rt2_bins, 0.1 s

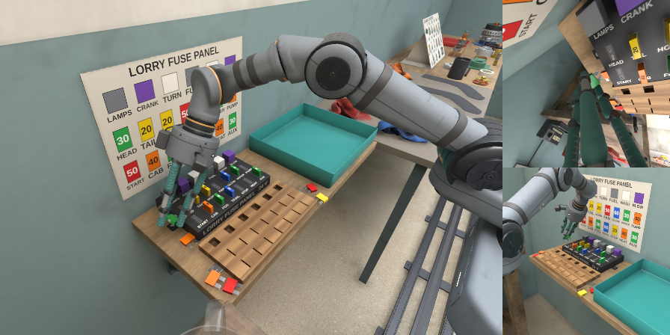R 662 308 77, -2 51 -86, 19 -84 -50, 35. Base. Camera 265 519 542, 50 -62 -61, -76 -65 3

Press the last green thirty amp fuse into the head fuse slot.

0 133 127 126 133 133 121 187 128 128 128
